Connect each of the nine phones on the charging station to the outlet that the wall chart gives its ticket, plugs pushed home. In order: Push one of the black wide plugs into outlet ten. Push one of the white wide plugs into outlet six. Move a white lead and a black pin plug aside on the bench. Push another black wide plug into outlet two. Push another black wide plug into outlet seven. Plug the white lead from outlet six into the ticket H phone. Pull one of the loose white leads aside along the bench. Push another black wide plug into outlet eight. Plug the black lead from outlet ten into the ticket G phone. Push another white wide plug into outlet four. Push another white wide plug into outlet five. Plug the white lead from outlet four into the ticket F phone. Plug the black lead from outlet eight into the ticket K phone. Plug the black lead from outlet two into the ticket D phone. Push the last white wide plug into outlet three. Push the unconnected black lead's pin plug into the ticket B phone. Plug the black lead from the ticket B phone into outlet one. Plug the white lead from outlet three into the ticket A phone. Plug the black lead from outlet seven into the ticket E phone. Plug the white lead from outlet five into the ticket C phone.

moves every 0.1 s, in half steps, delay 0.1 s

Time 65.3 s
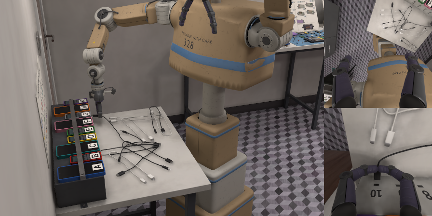C526 R421709656497600499529500404000t500492630i500507631e434599693 L530576563500600500433500574126t500575646i500426647e588517561

R492496498
R494496498
R494496498
R494496498
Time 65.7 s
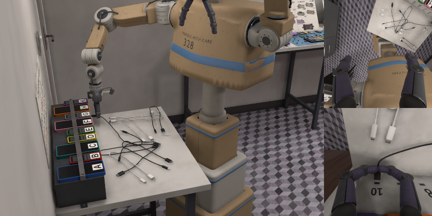C526 R419709656497600499529500404000t500492630i500507631e434599692 L530576563500600500433500574126t500575646i500426647e588517561

R494492498
R494490498
R492488496
R490488496
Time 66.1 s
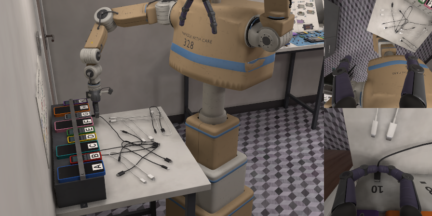C526 R418708656498600499529500404000t500492630i500507631e434599691 L530576563500600500433500574126t500575646i500426647e588517561

R488490494
R486490494
R484492494
R482492492
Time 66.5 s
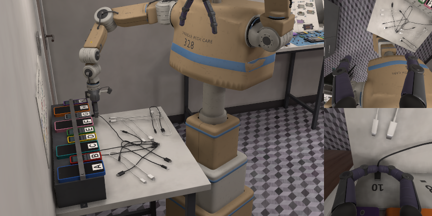C526 R417707656499600500529500404000t500492630i500507631e434599691 L530576563500600500433500574126t500575646i500426647e588517561

hold
hold
hold
R496494498t500515489i500477481
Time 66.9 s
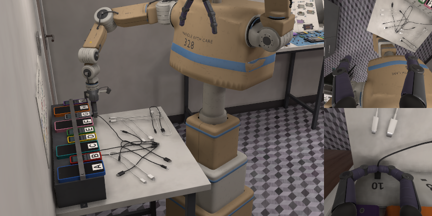C526 R416707655499600500529500404000t500492630i500507631e434599690 L530576563500600500433500574126t500575646i500426647e588517561

R502496500t500506494i500488490
R504496502t500496499i500503497
R504494502t500492501i500508499
R510478502t500491501i500510500
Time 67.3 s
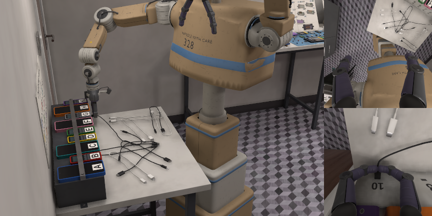C526 R416708655498600499529500404000t500491629i500508630e434599691 L529576563500600500433500574126t500575646i500426647e588517561

R518462500500496500500t500494501
R538462488500484500500t500498500i500503501
R558472474500470500500
R574482461500454500500t500501500i500499500e494490480
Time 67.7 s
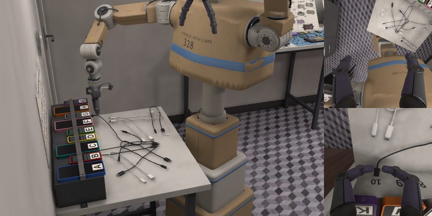C526 R422701654497600499537500407016t500484630i500516631e434595694 L530576563500600500433500574126t500575646i500426647e589517561

R582490453500444500500e492496464
R584492451500438500500e492502454
R578494455500438500500e492502452
R574494457498438500500e494502450
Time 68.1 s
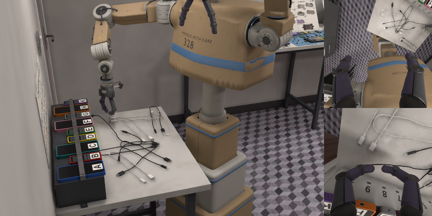C526 R438700644497600498572500430014t500484630i500515631e433595685 L530576563500600500433500574126t500575646i500426647e588517561

R572494459498438500500
R574496457500436500500
R570496457500438500500
R572494455500438498500
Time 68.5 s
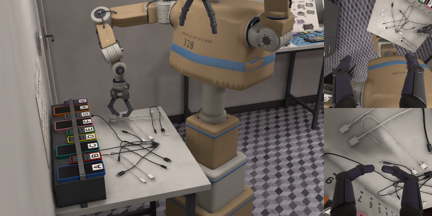C526 R454699635498600496596500471014t500484630i500515631e433596672 L530576563500600500433500574126t500575646i500426647e588517561

R572494455500440498500
R576494455498438500500e517502416
R580494453498440500500
R578498453500446500500
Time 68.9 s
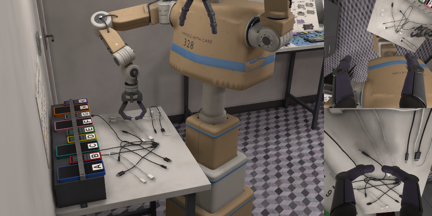C526 R469699625501600495599500517014t500484630i500515631e436597654 L530576563500600500433500574126t500575646i500426647e588517561

R570502459500456500500
R550510470500470500500
R532516482498480498500
R516510492
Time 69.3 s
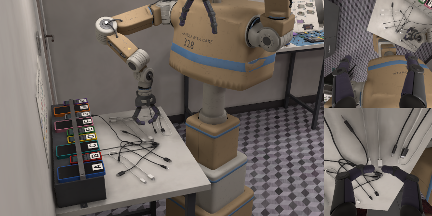C526 R482700617502600496589500545014t500484630i500515631e442601642 L530576563500600500433500574126t500575646i500426647e588517561

R504502500500498500500
hold
hold
hold
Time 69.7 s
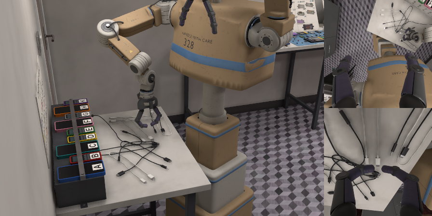C526 R483702616503600496588499547014t500484630i500515631e443602641 L530576563500600500433500574126t500575646i500426647e588517561

hold
hold
R500498502
hold
R502498502
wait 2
R502512504500510500500
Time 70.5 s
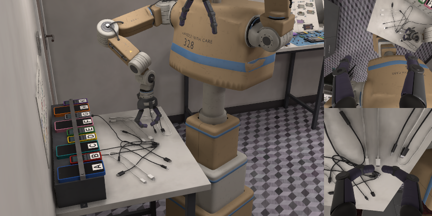C526 R483702616503600496588499547014t500484630i500515631e443602642 L530576563500600500433500574126t500575646i500426647e588517561

R502528506500518502500
R502540506502524502500
R502542504502526502500
R504538504500520502500
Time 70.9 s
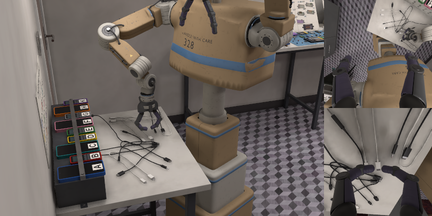C526 R483709617502600497594500534014t500484630i500515631e444609642 L530576563500600500433500574126t500575646i500426647e588517561

R502532502500510502500
R502524500500504500500
R502514500
R502506502
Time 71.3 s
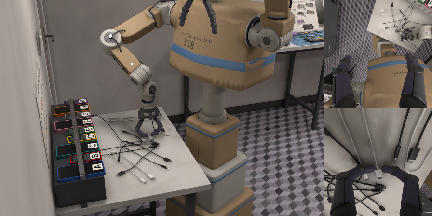C526 R483715617501600497596500527014t500484630i500515631e446613643 L530576563500600500433500574126t500575646i500426647e588517561

R502500502
hold
Rt500505500i500495500
hold
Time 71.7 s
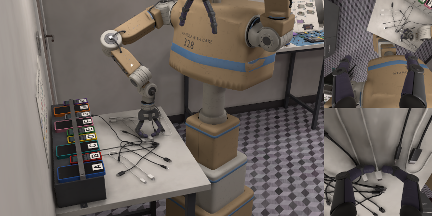C526 R483716618501600497596500527013t500485630i500515631e446613643 L530576563500600500433500574126t500575646i500426647e588517561

Ri500495500
Rt500504500i500495500
Ri500495500
Rt500504500i500495500
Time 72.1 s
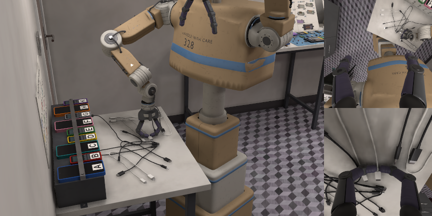C526 R483716618501600497596500527001t500491630i500509631e446613643 L530576563500600500433500574126t500575646i500426647e588517561

Rt500499499i500499499
Rt500503497i500494496
hold
Rt500504498i500494497
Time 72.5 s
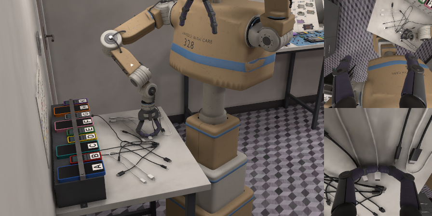C526 R483716618501600497596500527000t500491629i500507630e446613643 L530576563500600500433500574126t500575646i500426647e588517561

hold
hold
R502486504
R498472506500502500500e490478500
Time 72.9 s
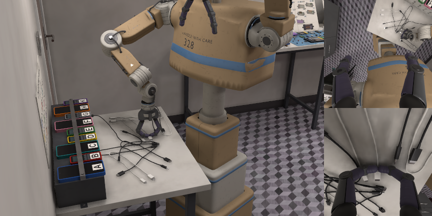C526 R483715618501600497596500527000t500491630i500507630e445613643 L530576563500600500433500574126t500575646i500426647e588517561

R486466504500512500500e486470504
R474464500500524500500
R460464490500538500500
R448466482500550500500
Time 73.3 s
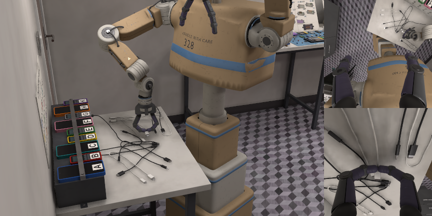C526 R478708617500600496599500510000t500491630i500507630e442606645 L530576563500600500433500574126t500575646i500426647e588517561

R444470482500556500500
R446474482500558500500
R448478480500558500500
R450480478500558502500
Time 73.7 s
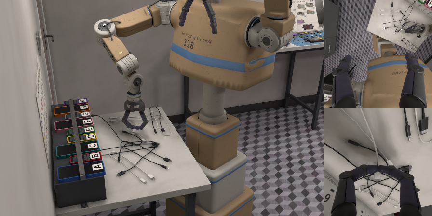C526 R465703613499600496595500467000t500491630i500507630e439603650 L530576563500600500433500574126t500575646i500426647e588517561

R450484478500556502500
R450488478500556500500
R450494478500556500500e502496494
R448500474500558502500
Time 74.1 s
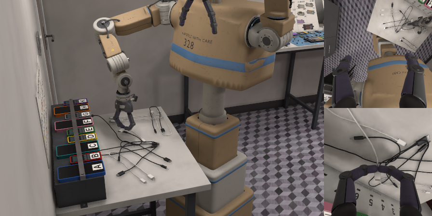C526 R454701608498600498572500431000t500491630i500507630e438601650 L530576563500600500433500574126t500575646i500426647e588517561

R448508470500558502500
R450518470500556500500
R460528476498546502500
R468532480498538502500
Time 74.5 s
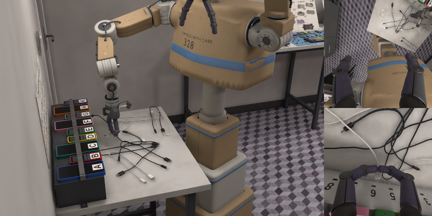C526 R443705601497600499539500408000t500492630i500507630e441605646 L530576563500600500433500574126t500575646i500426647e588517561

R474520486500524502500
R478506492500512502500
R488500496
hold
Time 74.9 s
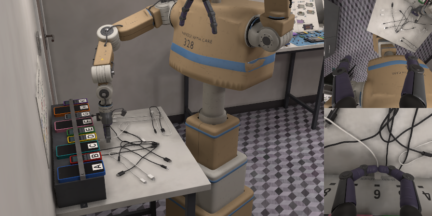C526 R438708599496600500528501404000t500492630i500507630e443608644 L530576563500600500433500574126t500575646i500426647e588517561

hold
hold
Rt500504498i500494497
hold
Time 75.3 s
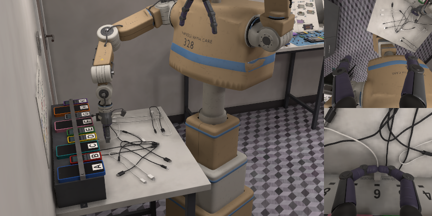C526 R438708599496600499528500404000t500492630i500507630e443608644 L530576563500600500433500574126t500575646i500426647e588517561

Rt500505497i500492495
R500498500
R494500498t500506496i500491494
R492500498
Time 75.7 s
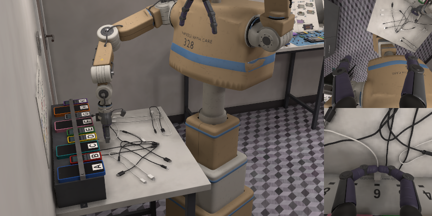C526 R437709599496600499528501404000t500492630i500507630e443608643 L530576563500600500433500574126t500575646i500426647e588517561

R494498498t500507496i500489493
R494498498
R494496498
R494496500
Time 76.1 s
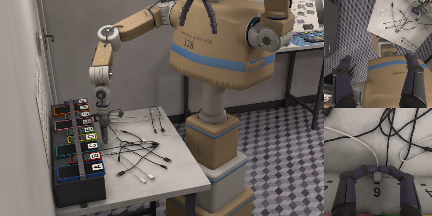C526 R435709598496600499528501404000t500492630i500507630e444608643 L530576563500600500433500574126t500575646i500426647e588517561

R494492498
R494490498
R492488498t500508495i500487492
R490488498t500510493i500484489
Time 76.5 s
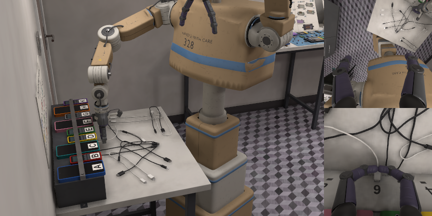C526 R434708598496600500528501404000t500492630i500507631e444608642 L530576563500600500433500574126t500575646i500426647e588517561

R488490498t500511492i500483488
R486492496i500482487
R484492496t500512492i500481487
R482494496t500512491i500481486
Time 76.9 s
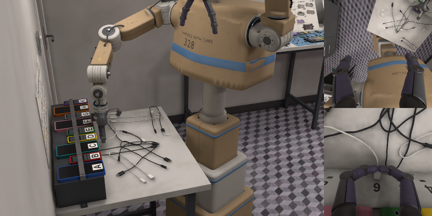C526 R434707597497600500528501404000t500492630i500507631e444607641 L530576563500600500433500574126t500575646i500426647e588517561

R480494498498502502500t500513491i500480486
R488494498t500514490i500479484
hold
Rt500515489i500478483
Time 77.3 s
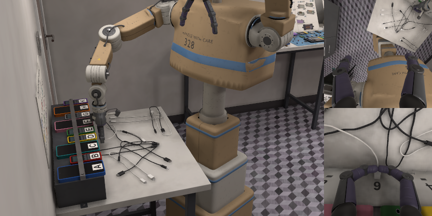C526 R433707597497600499528500404000t500492630i500507631e445608641 L530576563500600500433500574126t500575646i500426647e588517561

Ri500477482
R494494500t500513491i500480485
R500496500t500504495i500492492
R504498502t500495499i500504498
Rt500492500i500508500
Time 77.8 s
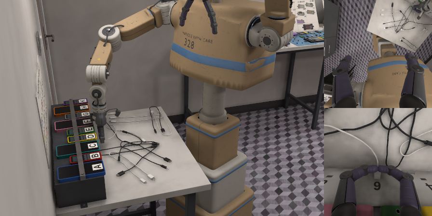C526 R433708597496600499528500404000t500492630i500506631e444608642 L530576563500600500433500574126t500575646i500426647e588517561

R506484502t500492501i500510501
R512468504
R516456518500490500500t500499500i500503500
R518452538500476500500e472462538
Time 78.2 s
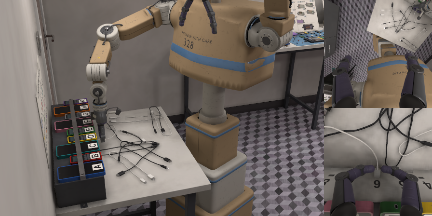C526 R434704598496600499528500404015t500484630i500516631e441604645 L530576563500600500433500574126t500575646i500426647e588517561

R514454560500460500500i500499500
R513456576502448500500
R511458582502440498500
R511460578500440498500
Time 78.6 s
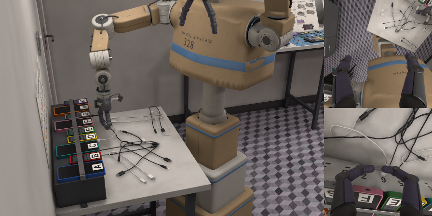C526 R437694611496600498557500418014t500484630i500515631e434595660 L530576563500600500433500574126t500575646i500426647e588516560

R509458576500438498500
R509456574502438500500
R509454572502444500500
R509454570502450500500e501464572
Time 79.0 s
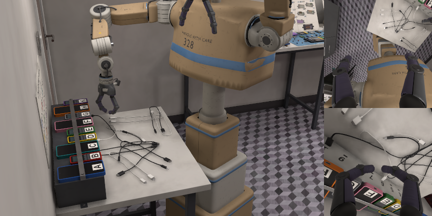C526 R438685627497600496588500452014t500484630i500515631e432588678 L530576563500600500433500574126t500575646i500426647e588516560

R510462558502462498500
R508470542502474498500
R504480524500486500500
hold
